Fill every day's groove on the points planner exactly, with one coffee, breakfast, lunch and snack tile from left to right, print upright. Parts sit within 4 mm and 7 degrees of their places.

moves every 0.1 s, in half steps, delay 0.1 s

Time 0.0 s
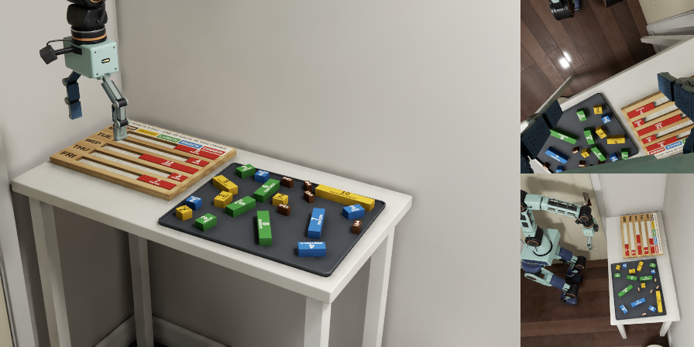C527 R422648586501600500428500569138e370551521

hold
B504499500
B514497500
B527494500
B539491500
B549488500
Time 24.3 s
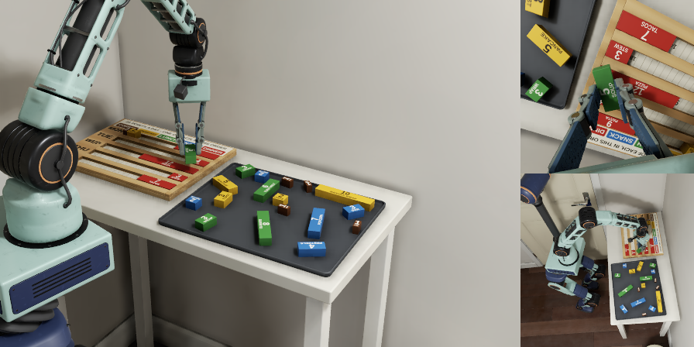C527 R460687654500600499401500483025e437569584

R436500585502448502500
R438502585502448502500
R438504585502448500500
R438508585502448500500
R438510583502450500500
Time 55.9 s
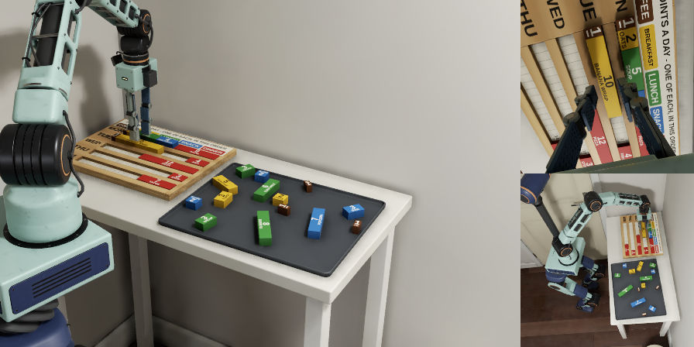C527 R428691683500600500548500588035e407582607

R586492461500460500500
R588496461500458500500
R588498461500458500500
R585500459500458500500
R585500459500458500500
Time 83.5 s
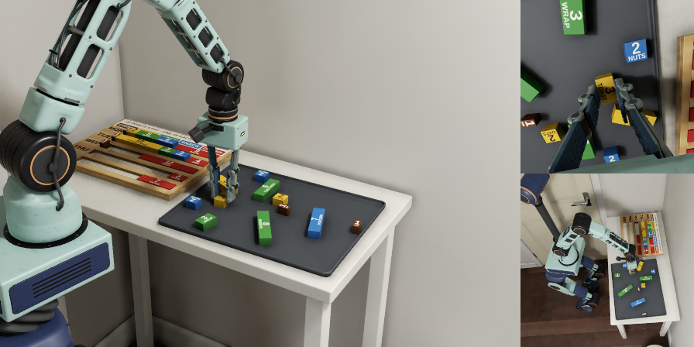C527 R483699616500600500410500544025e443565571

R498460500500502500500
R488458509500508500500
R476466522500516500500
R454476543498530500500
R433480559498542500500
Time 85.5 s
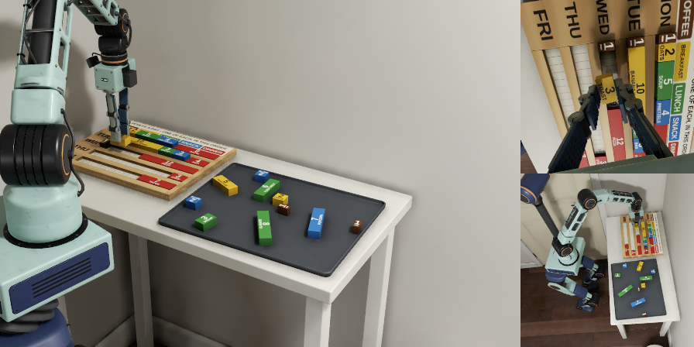C527 R414689676501600500542500591025e404575601

R476506522500516502500
R490502508
R496500501500502500500
R500500500
hold
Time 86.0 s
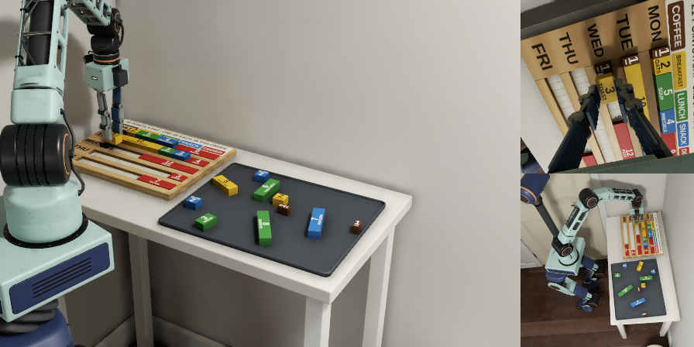C527 R409690681500600500551500586025e400579604

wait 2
R500508500
R502516500
R500522498
R500520498
R498518500
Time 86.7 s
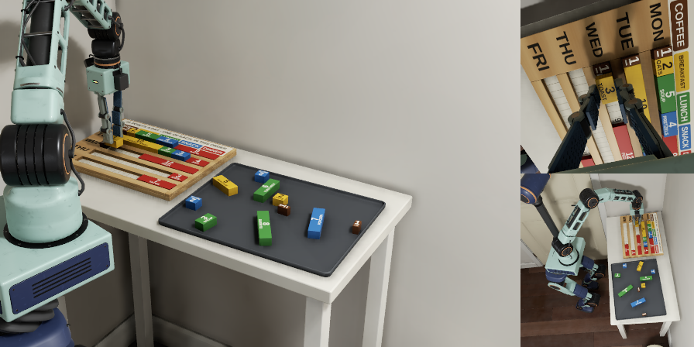C527 R410694680500600500551500586025e401580605

R498516502
R498512502
R498506500500500500510
hold
hold
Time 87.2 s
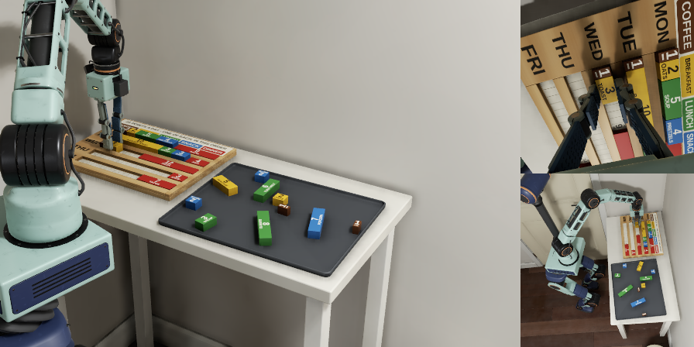C527 R409697681500600500551500586025e400581607

R500502500
hold
hold
hold
hold
R500496500
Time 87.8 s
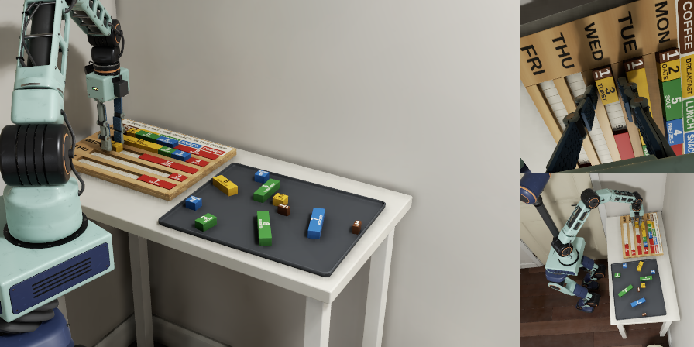C527 R409697681500600500551500586035e400581607

R500482500
R502468498
R510470488500496500500
R519480473500488500500
R537488451500476500500
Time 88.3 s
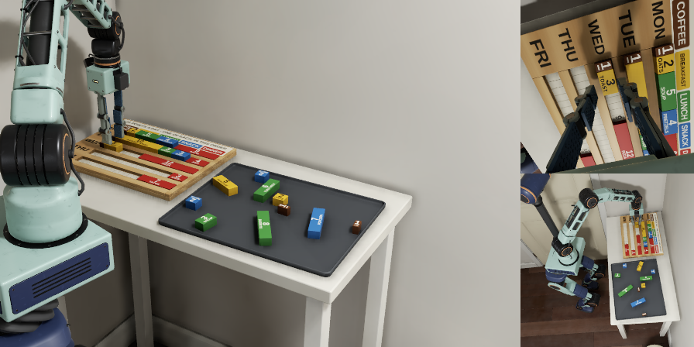C527 R411692679500600500549500587035e401578604

R554490429500468500500
R564492415500464500500
R567494410500460500500
R565498412500460500500
R565500412498460500500
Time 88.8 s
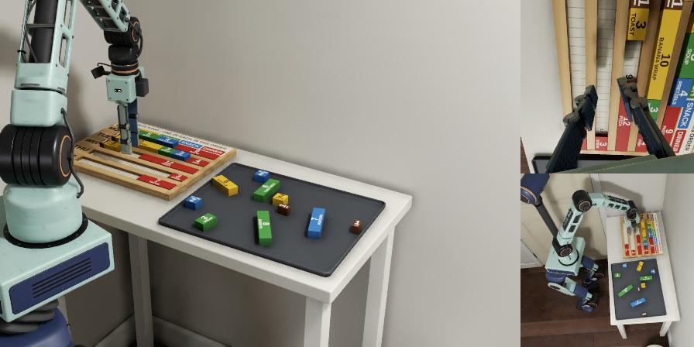C527 R426690658500600501518499598035e409567591

R565500412498460500500
R565500412498460500500
R565500410498460500500
R565500412500460498500
R565500412500460498500
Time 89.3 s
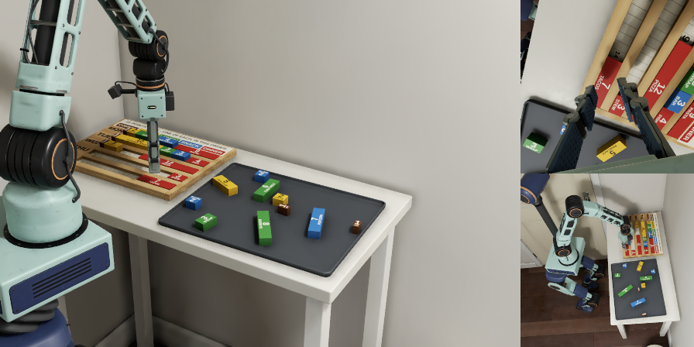C527 R443690633500600501480499598035e418559577

R565500412498460500500
R567502412498460500500
R565506412500460500500
R565510412500460498500
R564512415500460498500
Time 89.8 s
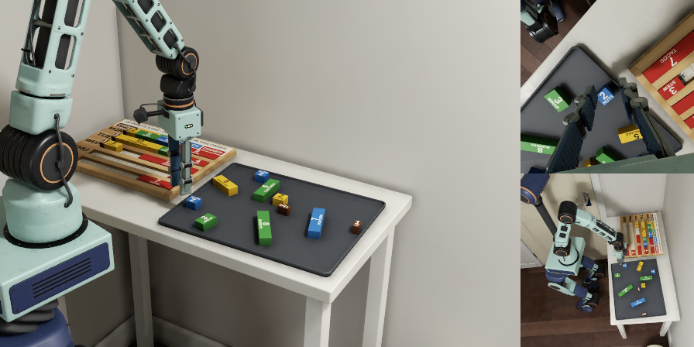C527 R461691609500600501446499584035e424555564

R557514424498464498500
R548516437498470498500
R532512456498480500500
R519508473500488500500
R508504490500494498500
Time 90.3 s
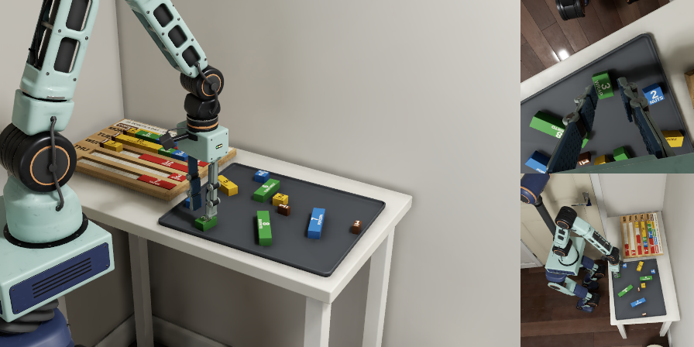C527 R473694591499600501425499566035e430555559

hold
hold
hold
R500514500
R500526500500502500500
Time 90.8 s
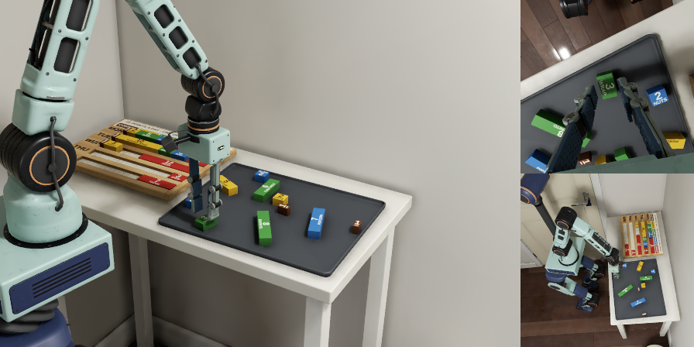C527 R474696591500600500424500565035e431556559

R500524500
R500512500500502500479
R500504500500500500500
hold
hold
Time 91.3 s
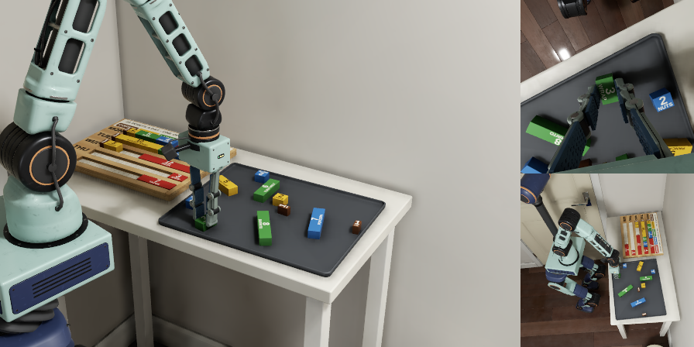C527 R474699591500600500425500566026e434557561

hold
hold
R500498500
R500480500
R498460502
R492458512500506500500
